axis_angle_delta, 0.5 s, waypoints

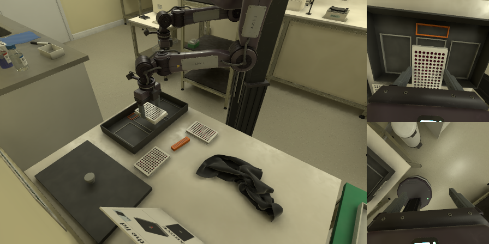R 310 -228 141, 7 0 -100, 0 -100 0, 110. L 421 136 86, -1 0 -100, -76 -65 1, 80. Base. Camera 429 866 671, -15 -72 -67, -98 21 0

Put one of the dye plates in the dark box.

right position: 0.0 0.0 0.0
left position: 0.6 -1.5 -3.8; rotation: -0.10 -0.94 -0.33 0.1; gripper: 7.2
base: 0.0 0.0 0.0
